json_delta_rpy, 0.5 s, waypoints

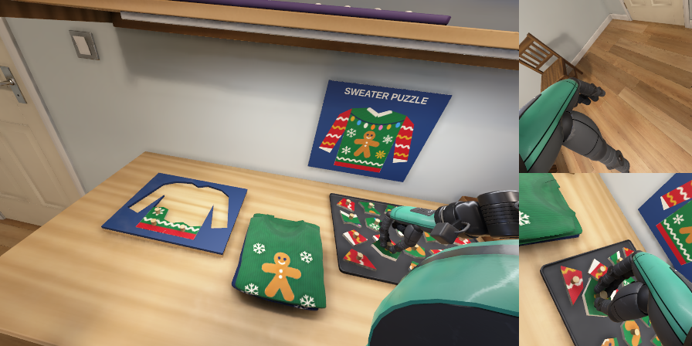R 225 -526 91, 0 0 -100, 98 -19 0, 4, tips 15 36 125, 24 54 126, 6 57 126, -10 41 62, -22 40 56. L 300 521 165, 1 -1 -100, -91 -41 0, 96, tips 15 12 123, 21 -106 124, 4 -106 125, -13 -107 122, -28 -104 102. Base. Head -34 27. Camera 142 -50 494, 66 -50 -56, -55 -83 8

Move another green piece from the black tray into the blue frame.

{"right": {"position": {"x": 142.8, "y": 135.3, "z": 18.5}, "rotation": {"roll": 0.4, "pitch": -0.4, "yaw": 16.2}, "grip": 0.00, "thumb": {"thumb_x": 0.7, "thumb_y": 5.1, "thumb_z": -1.3}, "index": {"index_x": -1.0, "index_y": -2.1, "index_z": -0.5}, "middle": {"middle_x": -0.1, "middle_y": -2.1, "middle_z": -0.8}, "ring": {"ring_x": 0.0, "ring_y": -0.3, "ring_z": 0.3}, "little": {"little_x": 0.3, "little_y": -0.5, "little_z": 0.5}}, "left": {"position": {"x": -0.4, "y": -0.8, "z": 0.9}}, "base": {"forward": 0.0, "left": -0.1, "turn_left": 0.0}}
